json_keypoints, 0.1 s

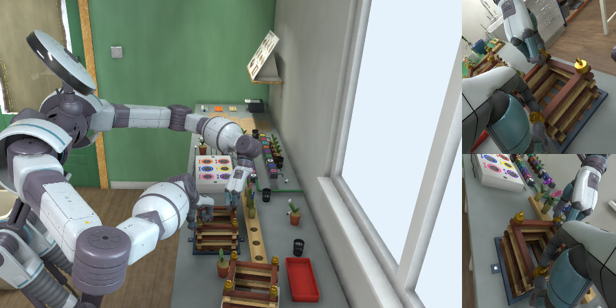R 570 -70 117, -1 0 -100, 68 73 0, 7, tips 24 39 132, 27 77 135, 9 56 78. L 699 61 117, 1 0 -100, 36 93 0, 7, tips 25 -38 133, 27 -77 135, 9 -55 79. Base. Camera 602 -1278 976, 5 91 -42, 100 -4 3
{"right": {"points": [570.4, -70.3, 237.2, 560.5, -80.3, 117.3, 579.0, -60.5, 117.1], "thumb": [23.8, 38.8, 132.5], "index": [26.6, 76.6, 134.8], "middle": [8.9, 55.8, 78.5]}, "left": {"points": [697.6, 61.8, 236.7, 703.6, 74.1, 116.7, 693.6, 48.5, 116.7], "thumb": [25.0, -38.2, 132.7], "index": [26.8, -76.6, 135.5], "middle": [9.0, -55.4, 78.8]}, "base": [0.0, 0.0, 0.000]}

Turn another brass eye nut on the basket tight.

{"right": {"points": [569.3, -70.0, 237.2, 560.2, -75.5, 117.3, 577.9, -66.3, 117.2], "thumb": [26.1, 49.4, 128.4], "index": [28.3, 65.3, 129.8], "middle": [8.9, 55.7, 78.4]}, "left": {"points": [696.9, 59.3, 237.3, 704.1, 67.2, 117.4, 690.2, 52.8, 117.3], "thumb": [24.9, -46.5, 129.9], "index": [28.1, -67.3, 130.6], "middle": [8.9, -54.8, 79.3]}, "base": [0.0, 0.1, 0.000]}
